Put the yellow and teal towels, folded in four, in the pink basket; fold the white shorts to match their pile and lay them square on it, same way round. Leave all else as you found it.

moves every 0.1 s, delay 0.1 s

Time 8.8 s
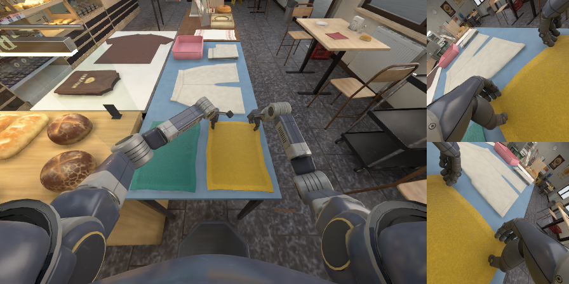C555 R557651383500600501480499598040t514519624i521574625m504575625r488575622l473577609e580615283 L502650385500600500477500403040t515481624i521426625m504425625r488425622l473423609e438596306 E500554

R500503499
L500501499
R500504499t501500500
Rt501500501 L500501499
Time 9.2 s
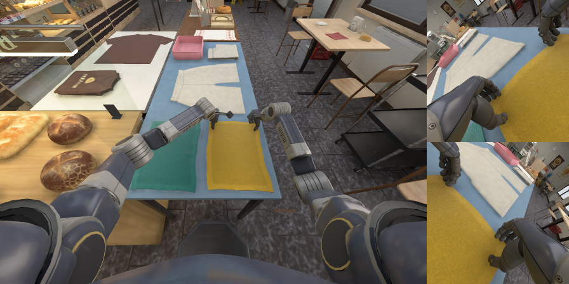C555 R557651384500600501480499598040t514519624i521574625m504574625r488575622l473577609e580615283 L502651386500600500477500403040t515481624i521426625m504425625r488425622l473423609e438597306 E500554

Rm500500501
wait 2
R500504498t501500500
hold
Ri500501501 L499501499
hold
L499502499
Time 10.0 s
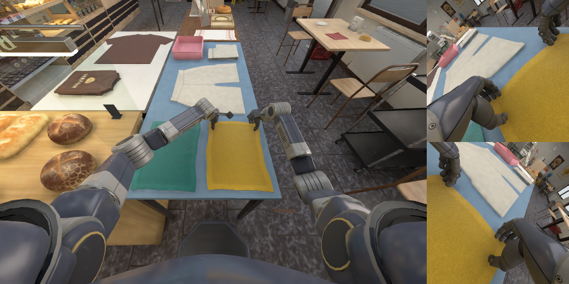C555 R557651384500600501480499598040t515519625i521574626m504574626r488575622l473577609e580615284 L502651386500600500477500403040t515480624i521426625m504425625r488425622l473423609e438597306 E500554

R500505498
Rt502500500
L500502500m500501501
Ri500501500
L499502499i500499501
Rt502500500
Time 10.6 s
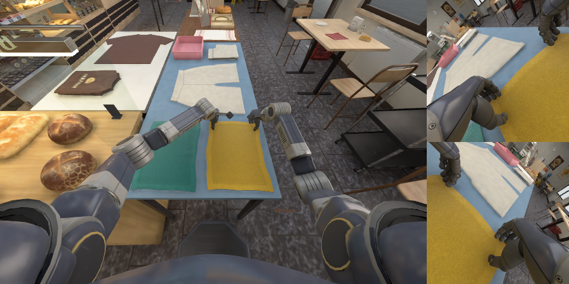C555 R557651384500600501480499598040t515519624i521574626m504574626r488575622l473577609e580615284 L502651386500600500477500403040t515481624i521426626m504426626r488425622l473423609e438597307 E500554

Ri500501500
Ri500501499
Lm500499500
Rt501504500i500495500m500495500r500495500l500495500 Lt500496500i500506500m500505500r500504500l500505500
Rt500505500i500496500 L499503499t500495500i500507500m500506500r500505500l500506500
R499505499m500495500r500495500l500495500 Lt500495500r500505500l500506500
Rt500505500i500495500m500495500r500495500l500495500 Lt500495500i500508499m500506500r500505500l500505500
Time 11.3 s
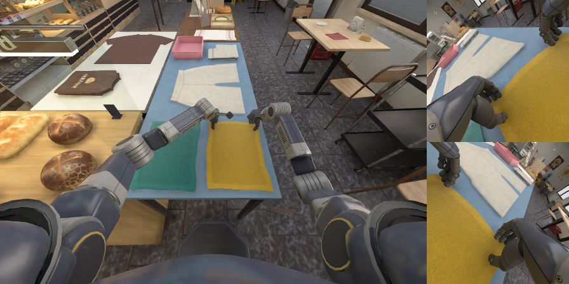C555 R557651384500600501480499598034t515522624i521571625m504570625r488570622l472572609e579615284 L502651386500600501477501403031t515477624i521432626m504431626r488430622l472428609e438597306 E500554

Rt500505500m500495500r500495500l500495500 Lt500495500i500508500m500506500r500505500l500505500
Ri500496500m500495500r500495500l500495500 Lt500495500r500505500l500505500
Rt501506500i500495500m500495500r500495500l500495500 Lt500495500i500506500m500505500r500505500l500505500
Rt501506500i500495500m500495500r500495500l500495500 L499504499t500495500i500508499m500505500r500505500l500504500
